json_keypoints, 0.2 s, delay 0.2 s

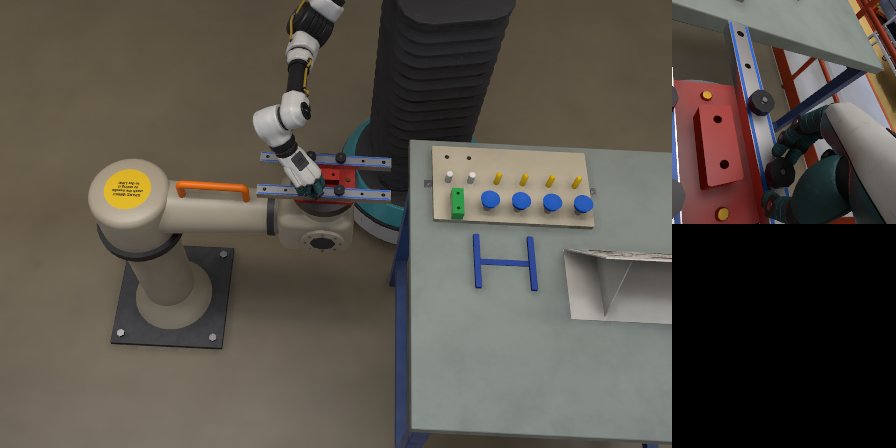R 485 -453 911, 0 -1 -100, 75 66 -1, 33, tips 15 23 124, 24 71 126, 6 71 125, -10 41 65, -21 39 60. Base. Camera 1456 -541 2524, -47 8 -88, 13 99 2
{"arm": {"points": [485.0, -452.2, 1031.4, 464.9, -470.4, 911.5, 504.6, -435.5, 911.2], "thumb": [14.8, 23.0, 124.0], "index": [24.0, 70.6, 125.5], "middle": [6.4, 71.0, 125.3], "ring": [-9.8, 41.0, 65.2], "little": [-21.3, 39.0, 59.5]}, "base": [0.0, 0.0, 0.000]}

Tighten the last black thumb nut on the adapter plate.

{"arm": {"points": [486.4, -451.9, 1032.4, 479.2, -472.8, 912.4, 494.7, -431.8, 912.3], "thumb": [14.8, 27.0, 124.0], "index": [24.0, 65.6, 125.5], "middle": [6.4, 66.0, 125.3], "ring": [-9.8, 40.7, 65.5], "little": [-21.1, 39.1, 59.5]}}
